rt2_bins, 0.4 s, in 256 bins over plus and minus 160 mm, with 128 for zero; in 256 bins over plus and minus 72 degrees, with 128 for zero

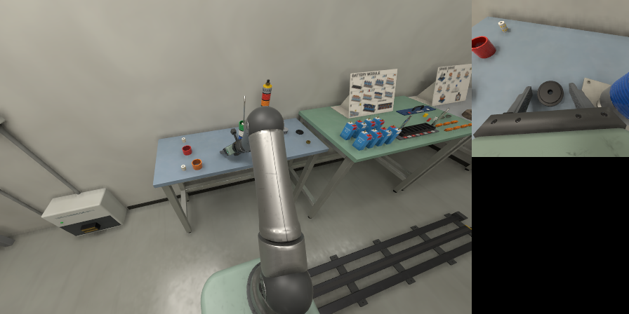R 733 -19 759, 70 32 -64, 42 -91 0, 74. Base. Camera 12 128 1395, 70 -20 -69, -27 -96 0

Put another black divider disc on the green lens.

0 128 128 128 128 128 128 147 128 128 128
